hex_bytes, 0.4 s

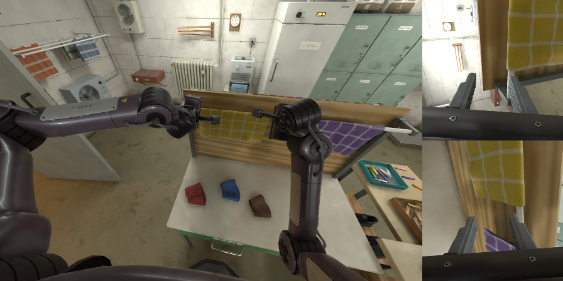R 233 343 420, 12 72 69, 18 -70 70, 46. L -49 301 495, 16 32 93, -17 94 -30, 46. Base. Head 9 45. Camera 1650, 0 71 71, 100 0 0

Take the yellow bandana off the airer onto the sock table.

8198737B17D182176295F7F97FF8138217D76C794E800800800800800
